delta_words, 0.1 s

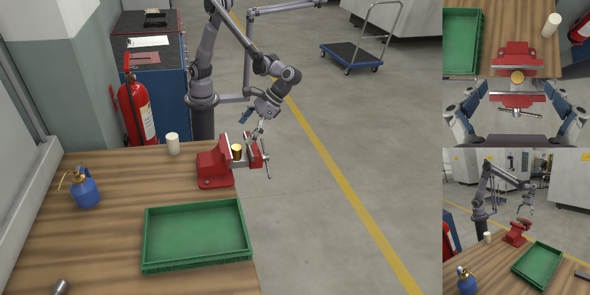R 76 559 749, -56 83 -8, -14 0 99, 106. Camera 1555, 0 64 77, 100 0 0

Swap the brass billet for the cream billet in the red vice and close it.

R right 1 down 8 away 1 tipaway 0 close 40
